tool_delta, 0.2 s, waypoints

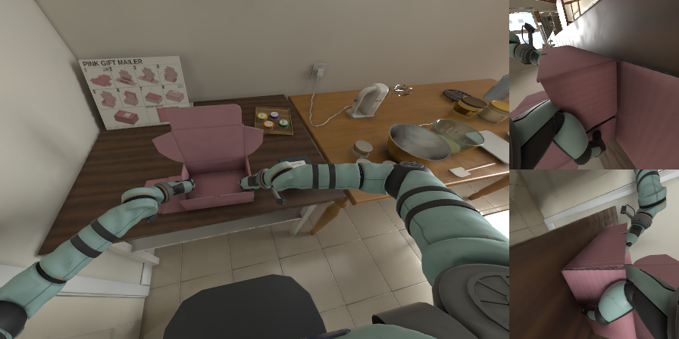R -6 560 359, -3 86 51, -100 1 -7, 8, tips 11 26 103, 17 47 103, 4 48 104. L -245 543 359, -27 57 78, -96 -11 -25, 0, tips 13 -29 91, 17 -41 91, 5 -38 53. Base. Head -11 43. Camera 580, 2 79 61, 100 -3 0

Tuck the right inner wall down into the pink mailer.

R499498505499496500496t502504499i500500500m500500500 L503501505500498500501t504483490i503514489m500500500 B500500500 E501500
